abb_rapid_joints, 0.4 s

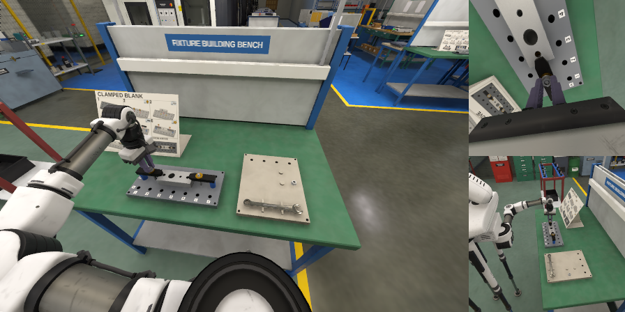R joints -93 94 83 91 -94 -97 100, 612 402 83, 0 0 -100, -99 15 0, 16. Torso joints 629. Base. Head 8 44. Camera 251 11 545, 71 10 -70, 14 -99 0
MoveAbsJ [-93.0,94.0,82.7,91.3,-94.4,-97.2,99.8], vmax, fine, tool0;
g_MoveTo 16.1;
Set_torso [629.5];
Set_base [0.0,0.0,0.0];
Set_head [8.0,44.1];

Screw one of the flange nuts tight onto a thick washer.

MoveAbsJ [-92.9,91.6,81.3,91.6,-92.1,-98.5,151.2], vmax, fine, tool0;
g_MoveTo 0.1;
Set_torso [635.4];
Set_base [0.1,0.0,0.0];
